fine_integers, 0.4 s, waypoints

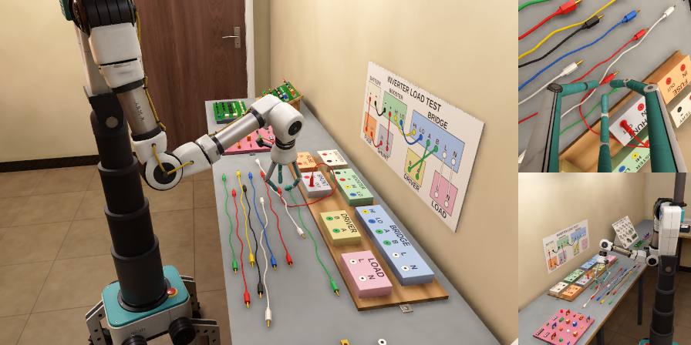R 474 -213 43, 15 34 -93, 98 9 19, 25, tips 0 -19 199, 16 9 199, -16 10 199. Base. Camera -107 -1194 703, 40 79 -47, 89 -46 -2
47399,-21290,4333,-19664,-22296,-5460,2511,0,-1919,19950,1633,941,19925,-1616,965,19929,0,0,0

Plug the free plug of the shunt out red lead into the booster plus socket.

47470,-20813,3744,-19663,-22297,-5453,2120,0,-1619,19850,1233,741,19825,-1316,765,19829,43,-66,7
